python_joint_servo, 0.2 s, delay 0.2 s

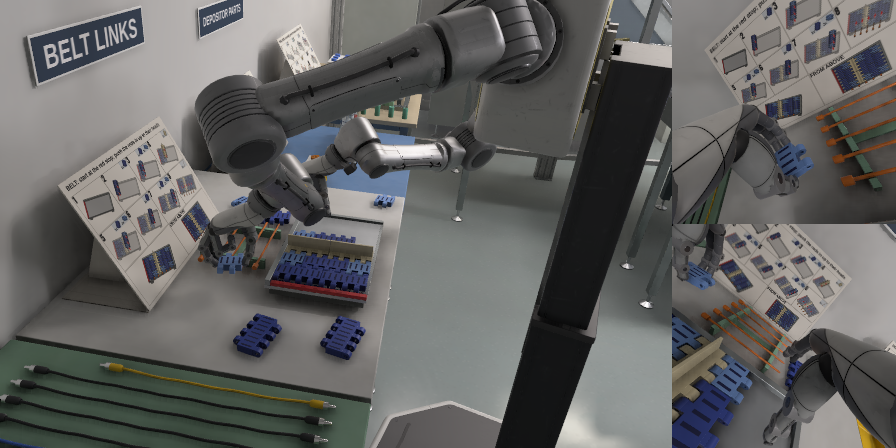R joints 16 16 -55 106 -8 -71 47, 524 -7 85, 8 0 -100, 94 32 8, 104, tips 9 -10 133, 25 112 135, 7 113 135, -11 43 71. L joints 58 55 -110 113 12 -75 135, 549 269 79, 4 2 -100, -87 -48 -4, 45, tips 13 -19 134, 25 -80 135, 7 -80 136, -11 -47 60. Torso joints 940. Base. Camera -55 1087 729, 36 -80 -48, -90 -44 6
right.servo_j([0.277, 0.287, -0.966, 1.843, -0.138, -1.231, 0.813])
right.gripper.move(0.104)
right.move_thumb(0.009, -0.010, 0.133)
right.move_index(0.025, 0.112, 0.135)
right.move_middle(0.007, 0.113, 0.135)
right.move_ring(-0.011, 0.043, 0.071)
left.servo_j([1.008, 0.955, -1.922, 1.977, 0.211, -1.306, 2.364])
left.gripper.move(0.045)
left.move_thumb(0.013, -0.019, 0.134)
left.move_index(0.025, -0.080, 0.135)
left.move_middle(0.007, -0.080, 0.136)
left.move_ring(-0.011, -0.047, 0.060)
torso.move(0.940)
base.move(0.000, 0.000, 0.000)

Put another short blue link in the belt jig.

right.servo_j([0.466, 0.339, -0.878, 1.622, 0.156, -1.079, 0.684])
left.servo_j([1.022, 0.833, -1.943, 2.153, 0.205, -1.550, 2.410])
left.gripper.move(0.030)
left.move_thumb(0.013, -0.032, 0.132)
left.move_index(0.025, -0.074, 0.135)
left.move_middle(0.007, -0.074, 0.134)
torso.move(0.939)
